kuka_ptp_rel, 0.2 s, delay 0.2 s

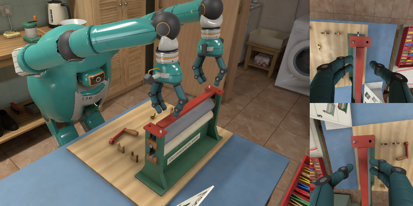R joints 137 31 -95 27 -69 99 26, 667 -112 270, 12 -2 -99, -99 1 -12, 37, tips 0 -27 145, 12 27 146, -12 27 146. L joints 137 33 -91 29 -71 99 25, 667 115 284, 14 -1 -99, 99 -2 14, 38, tips 0 28 146, 12 -27 147, -12 -27 147. Torso joints 409. Base. Camera 1031 -608 671, -55 65 -53, 75 66 3

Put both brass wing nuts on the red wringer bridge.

R: PTP_REL {A1 0.11, A2 0.35, A3 0.02, A4 0.79, A5 0.03, A6 -0.10, A7 0.44}
L: PTP_REL {A1 0.07, A2 0.48, A3 0.04, A4 0.93, A5 0.04, A6 -0.12, A7 0.45}
L: GRIP(37.5)
SET_base({forward 0.9, left -0.5, turn_left 0.41})
